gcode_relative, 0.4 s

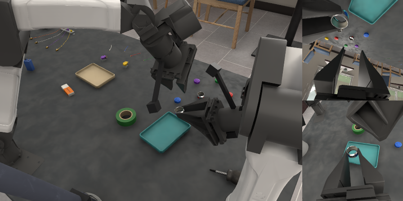R 300 -111 118, -6 87 -48, 100 6 -2, 23. L 356 -75 141, 54 -18 -82, 10 98 -15, 38. Camera -143 -254 580, 66 34 -67, 43 -90 -4

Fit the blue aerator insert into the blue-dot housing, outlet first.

T1 G91 G1 X0.0 Y0.0 Z0.0 A0.0 B0.0 C0.0 S12.9
T2 G91 G1 X62.4 Y25.5 Z-70.1 A6.5 B-0.5 C-13.6 S37.6
